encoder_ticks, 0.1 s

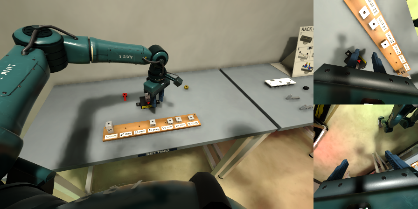R joints 125 -3 62 118 46 95 54, 133 -480 361, 0 0 -100, 0 100 0, 110. L joints 97 30 -109 83 -82 75 -62, 525 154 90, 1 -1 -100, -92 39 -1, 38. Torso joints 419. Base. Head 18 44. Camera 107 25 500, 68 22 -70, 30 -95 0
3472,2016,2758,3394,2566,3126,2658,110,3150,2393,809,2997,1113,2900,1345,38,419,0,0,2048,2248,2553

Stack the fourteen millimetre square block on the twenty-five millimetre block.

3472,2016,2758,3394,2566,3126,2658,110,3148,2370,804,3018,1108,2891,1562,38,419,0,0,2048,2246,2553
